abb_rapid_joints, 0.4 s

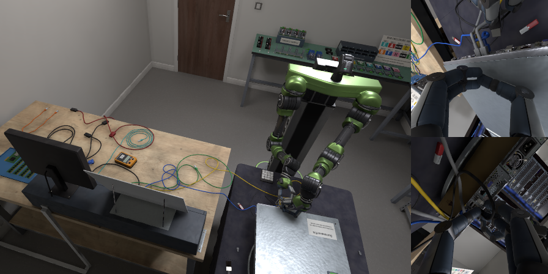R joints -14 1 122 -29 -75 -27, 646 -135 920, 97 21 -14, -5 70 71, 2, tips 0 -6 142, 12 17 146, -12 9 145. L joints -28 64 46 -14 -98 -82, 729 -168 951, 5 -53 -85, 38 80 -47, 0, tips 0 5 128, 12 -4 130, -12 -5 130. Torso joints 479. Base. Camera 1466 -524 2107, -70 -11 -70, -24 97 8
T_ROB_R: MoveAbsJ [-14.4,1.4,121.7,-29.2,-75.0,-27.0], vmax, fine, tool0;
T_ROB_R: g_MoveTo 1.6;
T_ROB_R: Set_thumb [0.0,-6.1,142.4];
T_ROB_R: Set_index [11.5,16.5,146.5];
T_ROB_R: Set_middle [-11.5,8.8,145.0];
T_ROB_L: MoveAbsJ [-28.3,64.4,45.9,-13.5,-97.9,-81.8], vmax, fine, tool0;
T_ROB_L: g_MoveTo 0.0;
T_ROB_L: Set_thumb [0.0,4.8,128.1];
T_ROB_L: Set_index [11.5,-4.4,130.4];
T_ROB_L: Set_middle [-11.5,-4.5,129.9];
Set_torso [479.5];
Set_base [0.0,0.0,0.0];

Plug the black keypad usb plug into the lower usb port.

T_ROB_R: MoveAbsJ [-14.4,1.7,121.0,-29.2,-74.8,-26.9], vmax, fine, tool0;
T_ROB_R: g_MoveTo 0.0;
T_ROB_R: Set_thumb [0.0,7.9,135.4];
T_ROB_R: Set_index [11.5,16.2,146.4];
T_ROB_R: Set_middle [-11.5,-8.7,137.2];
T_ROB_L: MoveAbsJ [-28.3,63.2,44.9,-13.6,-95.8,-81.2], vmax, fine, tool0;
T_ROB_L: Set_thumb [0.0,4.1,128.2];
T_ROB_L: Set_index [11.5,-3.6,130.1];
T_ROB_L: Set_middle [-11.5,-4.2,129.7];
